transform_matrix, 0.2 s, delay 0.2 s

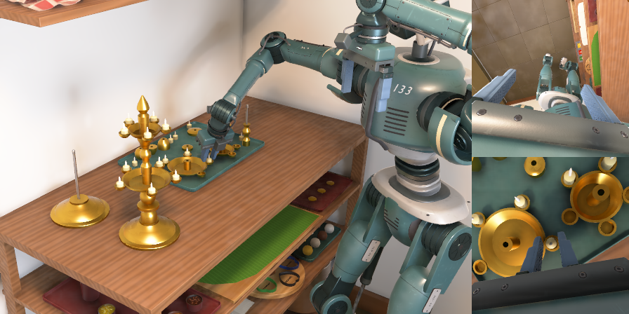R 385 -498 40, 5 -43 -90, -99 -12 1, 26. L 316 156 468, 0 0 -100, 0 -100 0, 110. Base. Camera 1093 1114 921, -40 -80 -45, -90 44 2
right matrix: 0.111 -0.993 0.047 0.385 -0.897 -0.120 -0.426 -0.498 0.428 0.005 -0.904 0.040; gripper: 0.026
left matrix: 1.000 0.001 0.001 0.316 0.001 -1.000 -0.001 0.156 0.001 0.001 -1.000 0.468; gripper: 0.110
base: 0.000 0.000 0.000

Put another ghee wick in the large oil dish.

right matrix: 0.111 -0.993 0.047 0.384 -0.898 -0.120 -0.423 -0.499 0.425 0.005 -0.905 0.051; gripper: 0.032
